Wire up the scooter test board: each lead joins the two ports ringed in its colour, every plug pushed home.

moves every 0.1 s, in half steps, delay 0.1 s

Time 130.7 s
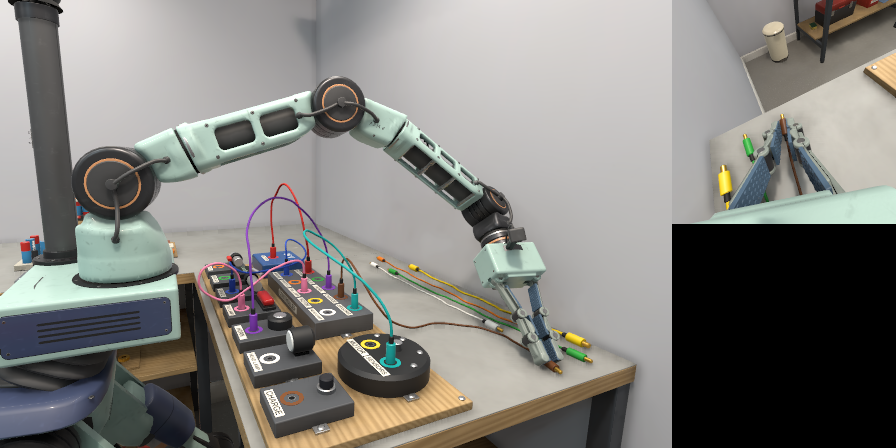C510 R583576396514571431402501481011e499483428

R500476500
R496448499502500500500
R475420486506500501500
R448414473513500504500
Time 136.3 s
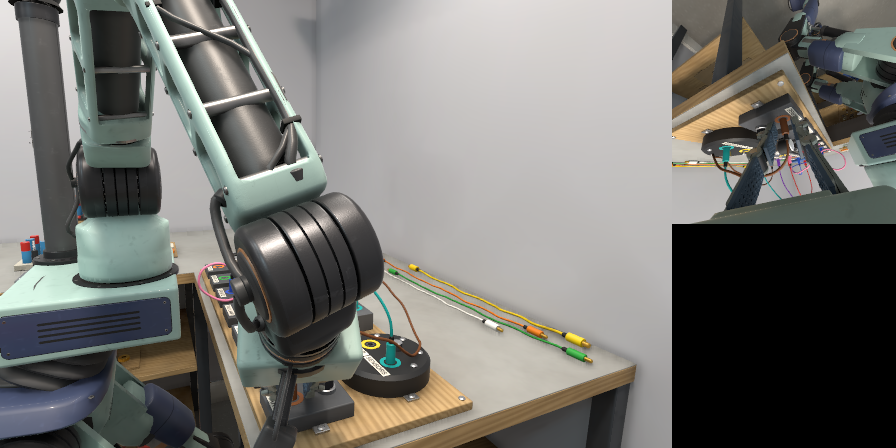C510 R489567354489571569401501483026e452453345

hold
R502490489
R505472473
R521450461
R546434465498500498500
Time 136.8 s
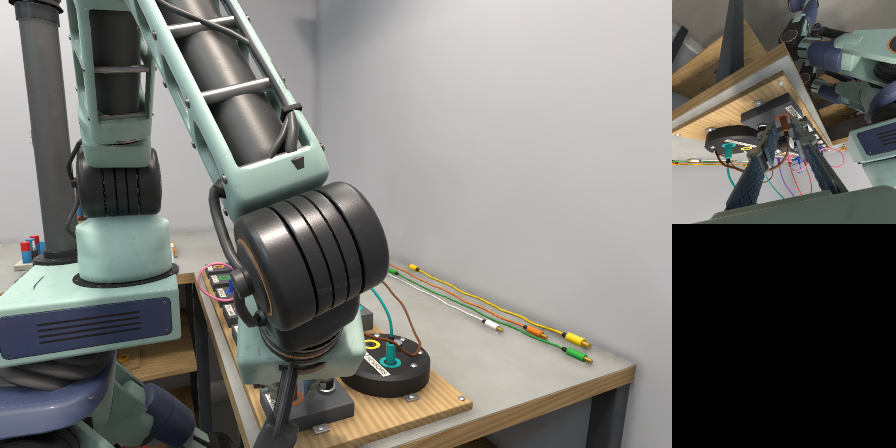C510 R490564351489571569401501483026e451452345

R573436490491500496500
R592456533482498493500
R603476568471498489500
R602486584458496484500
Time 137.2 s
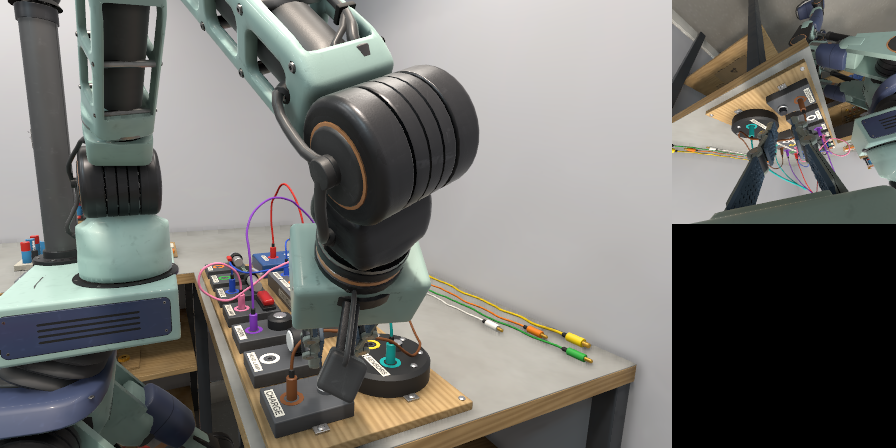C510 R504552350491576564402502483026e454449350

R594488588450496481500
R591490591445496478500
R589492591441494479500
R587494591441494481500
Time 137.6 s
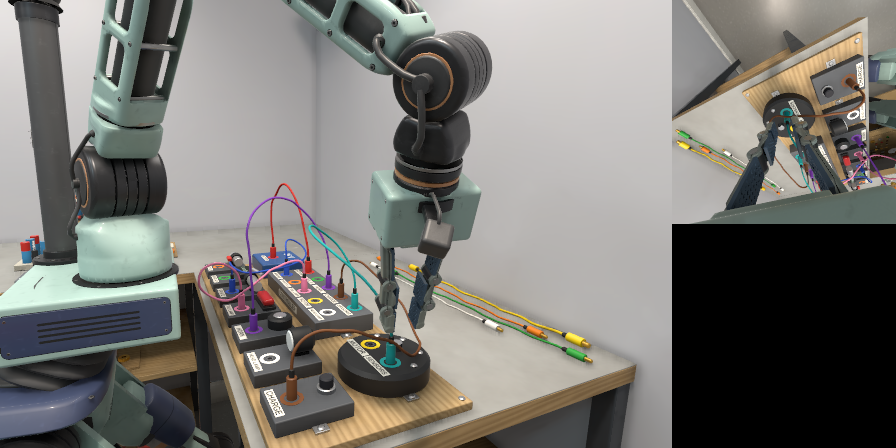C510 R525549369500594534403508478026e455437372

R585494592441494481500
R583496594441494481500
R577496593444494482500
R577498595444494484500
